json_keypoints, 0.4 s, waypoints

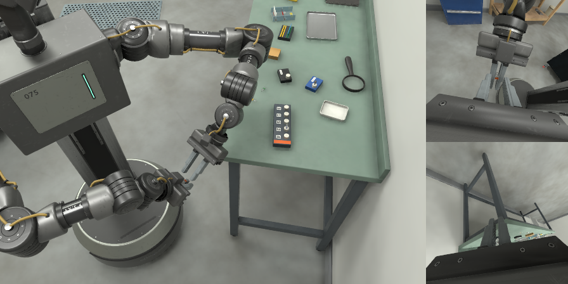R 441 190 865, -17 62 -76, -98 -18 8, 7. L 443 206 926, 10 -76 -64, -98 -19 8, 26. Camera 938 11 1811, -50 29 -81, 55 83 -5
{"right": {"points": [461.3, 115.7, 957.1, 454.2, 192.7, 864.3, 427.2, 187.9, 866.5]}, "left": {"points": [431.7, 297.4, 1002.6, 420.8, 201.7, 927.4, 465.7, 210.4, 923.9]}}

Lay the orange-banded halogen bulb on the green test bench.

{"right": {"points": [460.3, 116.8, 958.1, 450.3, 192.3, 864.8, 430.6, 188.9, 866.3]}, "left": {"points": [431.8, 294.2, 999.8, 421.1, 198.3, 924.9, 465.9, 206.9, 921.4]}}
